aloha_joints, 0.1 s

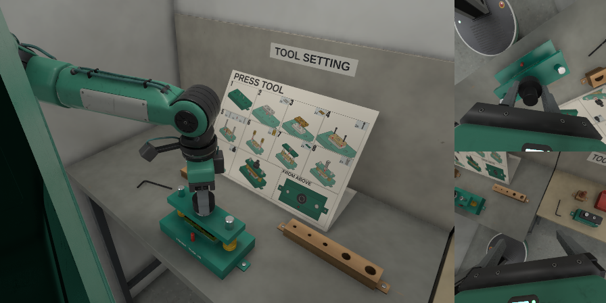R joints 25 36 -31 135 -130 101 11, 453 -154 300, 29 31 -91, 73 -69 0, 110. L joints 9 60 -41 127 47 -87 24, 367 311 124, 2 1 -100, 46 89 2, 47. Torso joints 864. Base. Camera 150 -91 555, 47 68 -56, 82 -57 0
[0.161, 1.043, -0.717, 2.216, 0.821, -1.510, 0.423, 0.42, 0.435, 0.631, -0.534, 2.361, -2.269, 1.768, 0.200, 1.00, 0.864, 0.000, 0.000, 0.000]

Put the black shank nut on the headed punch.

[0.157, 1.038, -0.722, 2.207, 0.812, -1.502, 0.420, 0.29, 0.435, 0.631, -0.534, 2.360, -2.269, 1.767, 0.200, 1.00, 0.864, 0.000, 0.000, 0.000]
